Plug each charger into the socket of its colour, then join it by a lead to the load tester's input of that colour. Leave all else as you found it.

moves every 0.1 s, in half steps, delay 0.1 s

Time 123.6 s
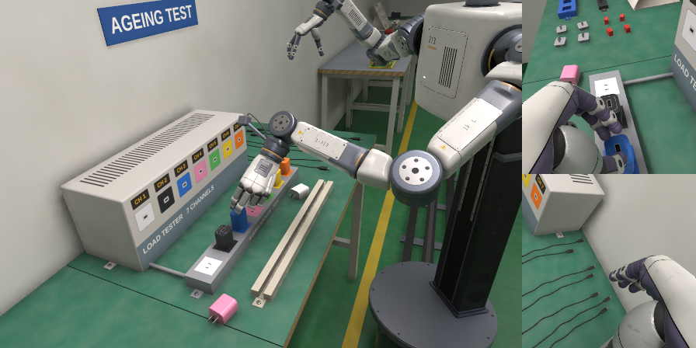C528 R539563599500600500401500484096t515488623i521606624m504606625r487607622l472604602e618570627 L479621440457589513528499596016t515470625i524439626m506439625r490460566l479461560e573591408

L493500502490500467500t500497499i499503499m500502499
L493498502490500467500t501486495i498509498m499508497r500499498l500500498
L495500503490500467500t500494498i499504499m500503499r500499500l500500499
L496500505491500470500t501486495i499507498m500506498r500499498l500500498
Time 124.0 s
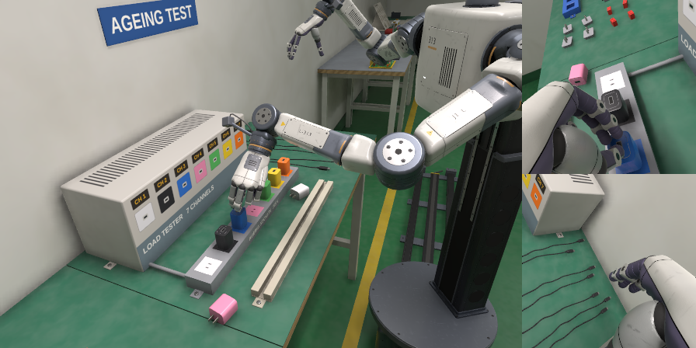C528 R539563599500600500401500484096t515488623i521606624m504606625r487607622l472604602e618570627 L478621440477597507527499596000t516460622i523445624m506444624r490460565l479461559e566584414

L495500503491500473500t500503501i501498500m500499501r500500501l500500501
L495502503491500475500t499507503i501495501m500496502
L496502502493500479500
L499506502495500486500r500500501
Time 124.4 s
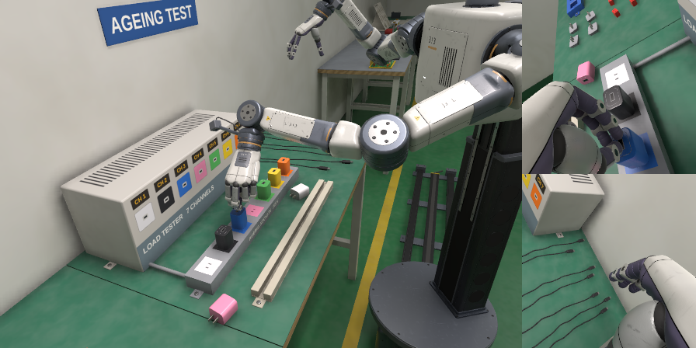C528 R539563599500600500401500484096t515488623i521606624m504606625r487607622l472604602e618570627 L478622441496600501527500596003t515461623i523443625m506443625r490460565l479461559e561578424

L500512500
L500520500
L500524500
L500526500
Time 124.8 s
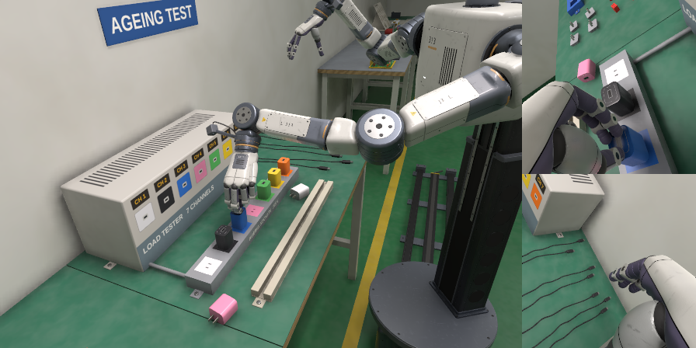C528 R539563599500600500401500484096t515488623i521606624m504606625r487607622l472604602e618570627 L478624441500600500528500596008t514465625i524442625m506442625r490460566l479461559e560576428

L500534497
L498540496t501499499
L501548496
L501546496
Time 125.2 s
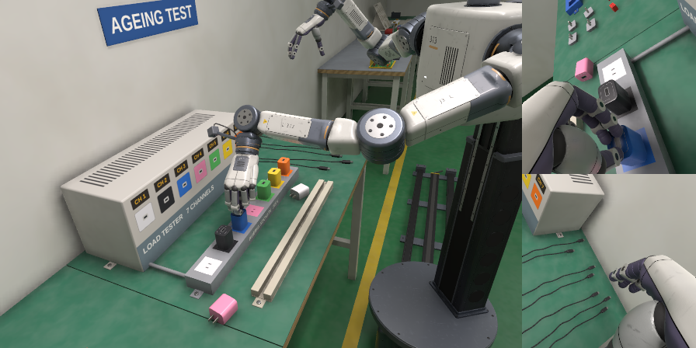C528 R540563599500600500401500484096t515488623i521606624m504606625r487607622l472604602e618570627 L478625441499600500528500596008t513465624i524442625m506442625r490460566l479461559e560577429

Lt503500501
Lt503495499i500502499m500502499
Lt503487496i499506498m500506497r500500497l500500498
Lt504479492i498510496m499510495l501500497
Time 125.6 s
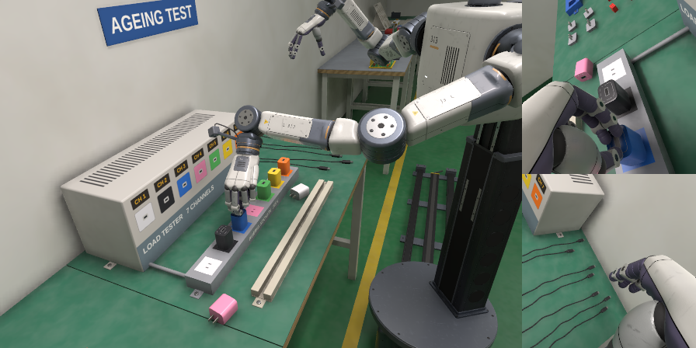C528 R540563599499600500401499484096t515488623i521606624m504606625r487607622l472604602e618570627 L478625441498600500528501596007t513464623i524441625m506442624r490460566l479461559e560577429

L499540494l501500498
L502514501t502497498i499500500m500497500
L505484504t500518503i501484503m501482503r500500502l500500502
L504462495497508495500t500532504i503474503m501473503
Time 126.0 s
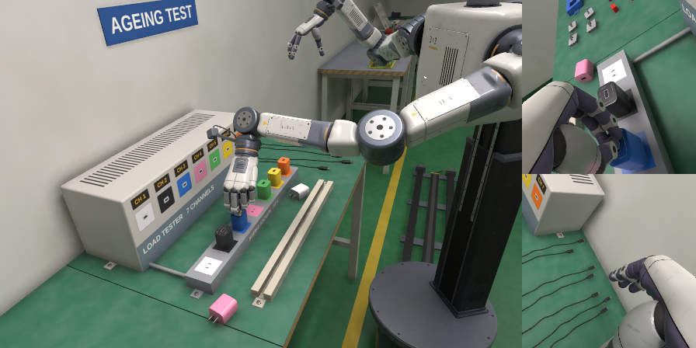C528 R539563598500600500401500484096t515488623i521606624m504606625r487607622l472604602e618570627 L477626440499600500527501596000t515454620i523445623m506445622r490460563l479461557e560577428

L499448482491518495500t499531504i501476502m501476503
L499466469487528495500r500500501l500500501e500486457
L497490462485534493500t500508500m500495500
L496506456482538494500
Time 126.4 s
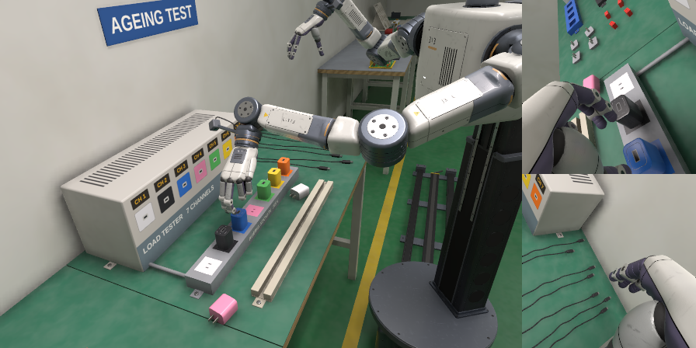C528 R539563599500600500401500484096t515488623i521606624m504606625r487607622l472604602e618570627 L478618436502600493540506591051t515486624i524419625m507419626r490460565l479461559e560575423

L495510458484538495500
L495510458482538494500
L498510458482538494500
L498508458482538494500
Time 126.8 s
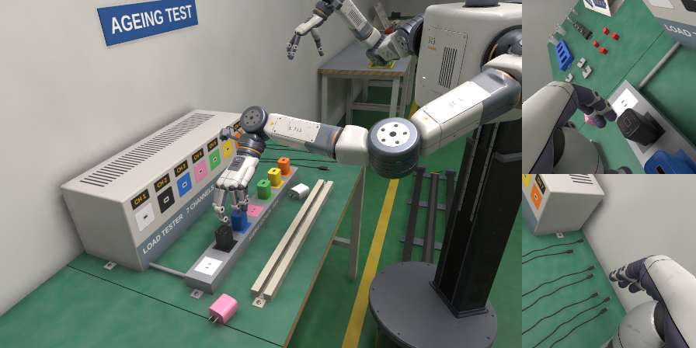C528 R539563599500600500401500484096t515488623i521606624m504606625r487607622l472604602e618570627 L477620427503598480563514577053t515487624i524419625m507418625r490460566l479461559e562576413

L498508458484538495500
L496508459484538495500
L498510458482538494500
L498510458482538494500
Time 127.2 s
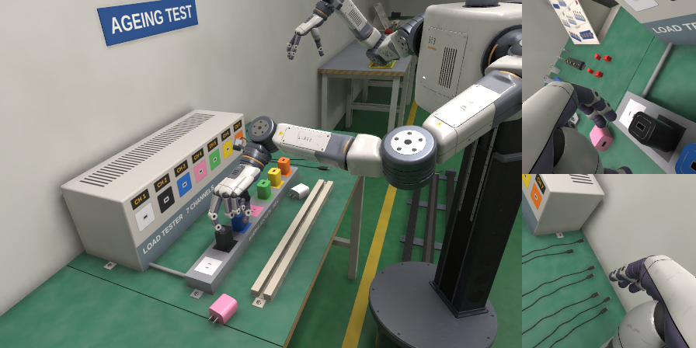C528 R539563599500600500401500484096t515488623i521606624m504606625r487607622l472604602e618570627 L476622419500595468581519556053t515487624i524419625m506418625r490460566l479461559e566577404

L498510458482536494500e523490452
L498510458482536494500
L498510458482538494500
L499510456484538495500
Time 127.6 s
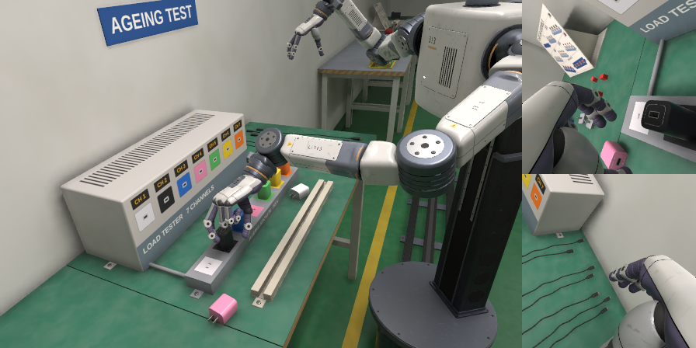C528 R539563599500600500401500484096t515488623i521606624m504606625r487607622l472604602e618570627 L475623410495590457593520532053t515487624i524419625m506418625r490460566l479461559e570575394

L499510456484538495500
L499510456482538494500
L499510456482538494500
L499508456482538494500
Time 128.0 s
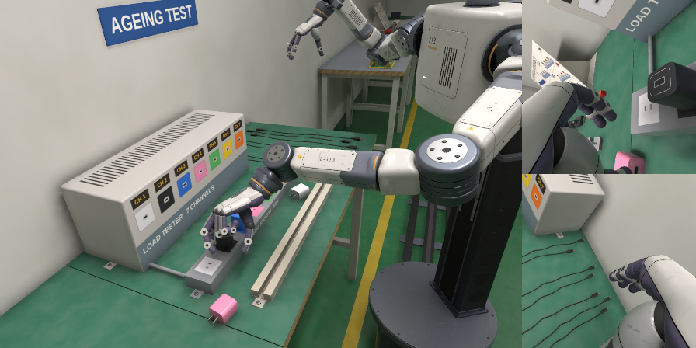C528 R539563599500600500401500484096t515488623i521606624m504606625r487607622l472604602e618570627 L475625401487585449598518504053t515487624i524419625m506418625r490460566l479461559e576574386

L499508456484538495500
L499508456484538495500
L499510456482538494500
L497510455482538494500e518474471
